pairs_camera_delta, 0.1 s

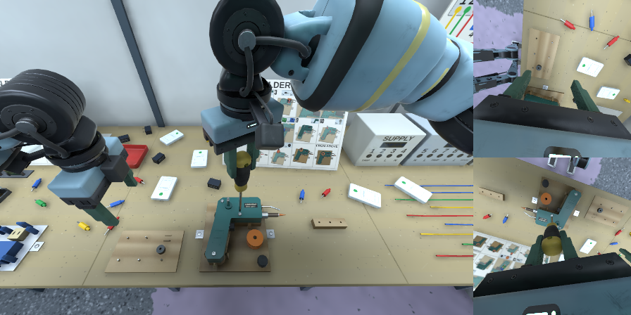R 9 17 330, 0 71 71, -87 35 -35, 31. L -235 86 363, 0 71 71, -1 -71 71, 80. Base. Head 0 45. Camera 496, 0 -71 -71

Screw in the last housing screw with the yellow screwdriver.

R: position x=+1 y=+5 z=+5 rotation rx=+0.0 ry=+0.0 rz=+0.0 grip=-31 | L: position x=+0 y=+0 z=+0 | base forward=+0 left=+0 turn_left=+0.0 | head pan=+0.0 tilt=-0.1
